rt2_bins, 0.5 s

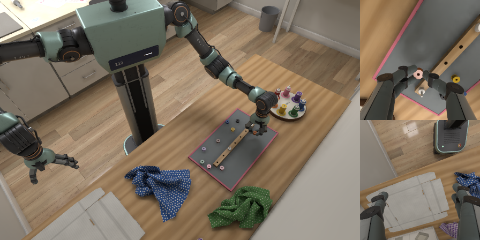R 415 -456 271, 0 0 -100, 0 100 0, 126, tips 0 -75 146, 12 74 147, -12 74 147. L 528 437 65, 0 0 -100, -59 -81 0, 9, tips 0 13 145, 12 -14 146, -12 -13 146. Base. Camera 964 -183 1056, -55 25 -80, 45 89 -3

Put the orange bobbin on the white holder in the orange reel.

0 128 128 128 128 128 128 0 128 128 128 128 128 128 128 128 128 89 207 154 128 128 129 255 128 128 128 128 128 128 128 128 128 128 128 128
